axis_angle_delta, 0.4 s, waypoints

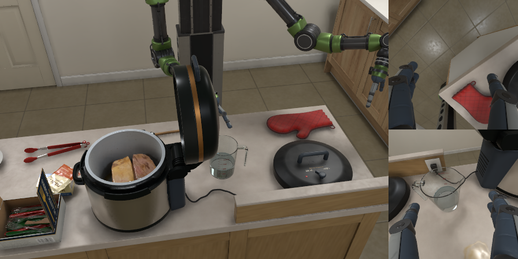R 602 -62 166, 82 -3 -57, -5 -100 -1, 126, tips 0 -75 146, 12 74 147, -12 74 147. L 523 676 174, 5 5 -100, 72 -70 0, 126, tips 0 75 145, 12 -74 147, -12 -74 147. Camera 1781 -280 1179, -75 9 -65, 14 99 -2

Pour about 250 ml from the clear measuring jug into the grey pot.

right position: 1.1 2.4 -0.4; rotation: -0.33 -0.92 0.19 3.5
left position: 0.0 0.0 0.0
